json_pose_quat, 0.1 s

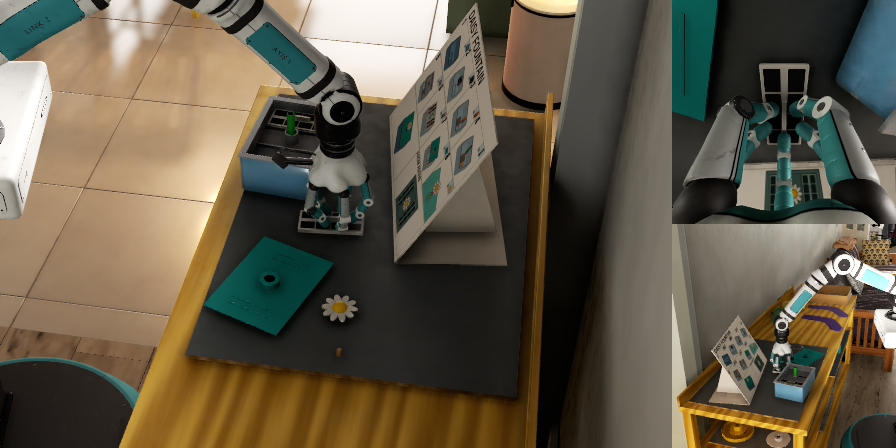R 650 95 33, 0 0 -100, 87 49 0, 31, tips 0 -23 147, 23 -7 147, 14 19 146, -14 19 146, -23 -7 146. Base. Camera 587 -1390 1338, 3 75 -67, 100 -4 0
{"arm": {"position": [0.650, 0.095, 0.033], "rotation": [0.002, -0.503, -0.864, 0.000], "gripper": 0.031, "thumb": [0.000, -0.023, 0.147], "index": [0.023, -0.007, 0.147], "middle": [0.014, 0.019, 0.146], "ring": [-0.014, 0.019, 0.146], "little": [-0.023, -0.007, 0.146]}, "base": [0.000, 0.000, 0.000]}

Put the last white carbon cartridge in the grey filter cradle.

{"arm": {"position": [0.649, 0.095, 0.031], "rotation": [0.001, -0.503, -0.864, 0.000], "gripper": 0.030, "thumb": [0.000, -0.021, 0.147], "index": [0.021, -0.006, 0.147], "middle": [0.013, 0.018, 0.146], "ring": [-0.013, 0.018, 0.146], "little": [-0.022, -0.006, 0.146]}}
